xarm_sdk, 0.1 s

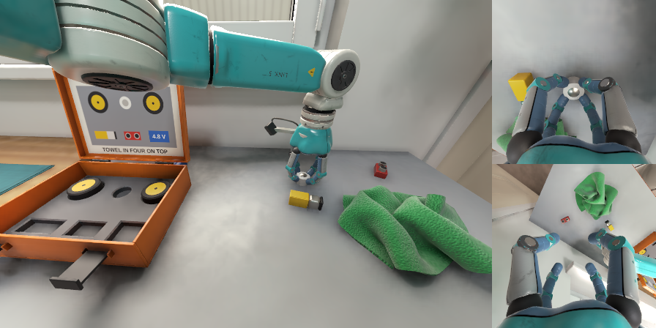R 524 -246 388, 0 0 -100, 0 100 0, 59, tips 0 -36 123, 36 0 123, 0 36 123, -36 0 123. L 503 -47 23, 2 0 -100, 78 63 1, 26, tips 0 19 123, 19 0 122, 0 -20 123, -20 0 123. Base. Head 12 33. Camera 165 19 260, 82 18 -55, 21 -98 0
right.set_servo_cartesian([524.0, -245.5, 388.2, 180.0, -0.2, -179.9])
right.set_gripper_position(401)
right.move_thumb(0.0, -36.5, 123.1)
right.move_index(36.3, 0.0, 123.1)
right.move_middle(0.0, 36.3, 123.1)
right.move_ring(-36.3, 0.0, 123.1)
left.set_servo_cartesian([502.9, -46.9, 22.8, 179.1, 0.6, 128.7])
left.set_gripper_position(172)
left.move_thumb(0.0, 18.6, 123.0)
left.move_index(19.4, 0.0, 122.4)
left.move_middle(0.0, -20.3, 122.8)
left.move_ring(-19.7, 0.0, 122.8)
base.move(0.0, 0.0, 0.0)
head.move(12.4, 33.0)

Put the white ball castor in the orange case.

right.set_gripper_position(403)
right.move_thumb(0.0, -36.7, 123.2)
right.move_index(37.2, 0.0, 123.6)
right.move_middle(0.0, 37.2, 123.6)
right.move_ring(-37.2, 0.0, 123.6)
left.set_servo_cartesian([502.7, -47.2, 32.3, 179.1, 0.6, 128.7])
left.set_gripper_position(73)
left.move_thumb(0.0, 2.2, 114.2)
left.move_index(-0.7, 0.0, 110.7)
left.move_middle(0.0, 3.3, 110.2)
left.move_ring(3.6, 0.0, 109.9)
